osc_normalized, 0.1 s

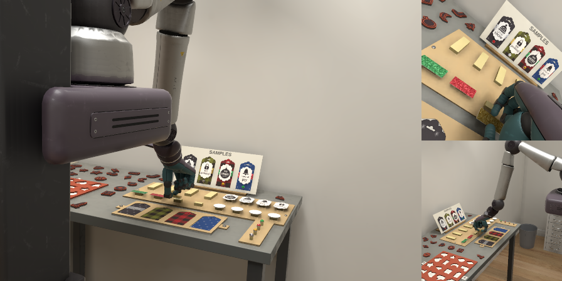R 556 100 21, 0 0 -100, 100 -1 0, 6, tips 17 31 106, 18 61 108, 7 43 71, -10 41 63, -21 40 57. Base. Camera -393 -373 348, 92 36 -15, 37 -93 6

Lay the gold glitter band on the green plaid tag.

[-0.118, 0.003, -0.030, 0.001, 0.000, -0.012, 0.89, 0.000, 0.000, 0.000, 0.000, 0.000, 0.000, 0.000, 0.000, 0.000, 0.000, 0.000, 0.000, 0.000, 0.000, 0.000, 0.000, 0.000, 0.000]
